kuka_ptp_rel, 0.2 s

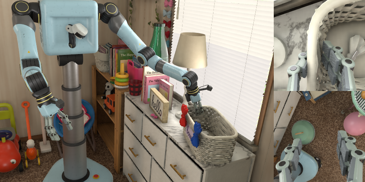R joints 42 -1 61 19 -88 153, 639 -158 198, 22 34 -91, 51 -84 -19, 62. L joints 35 29 45 2 -77 -126, 508 615 111, 0 39 -92, 94 -30 -13, 13. Torso joints 588. Camera 1626 -292 757, -85 39 -36, 40 91 4

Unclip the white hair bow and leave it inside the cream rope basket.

R: PTP_REL {A1 0.35, A2 -0.20, A3 -0.70, A4 -0.27, A5 0.27, A6 -0.01}
L: PTP_REL {A1 1.75, A2 -0.18, A3 -3.90, A4 -0.47, A5 2.27, A6 -0.53}
L: GRIP(0.1)
